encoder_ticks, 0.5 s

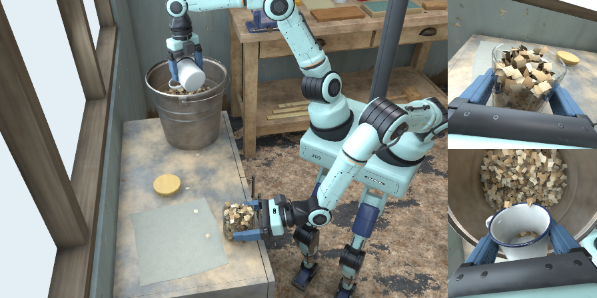R joints 12 4 -42 74 1 86 -126, 207 -541 1081, 4 9 -100, -94 34 0, 81. L joints -27 58 -16 102 138 57 9, 479 -151 853, 56 -80 -21, -82 -57 2, 90. Torso joints 303. Camera 1086 274 1748, -61 -47 -64, -59 81 -3
2185,2092,1570,2886,2063,3027,619,81,1739,2709,1870,3205,3613,2695,2148,90,303

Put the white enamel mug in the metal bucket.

2215,2125,1566,3026,2101,2870,579,71,1740,2710,1870,3204,3613,2695,2150,80,303
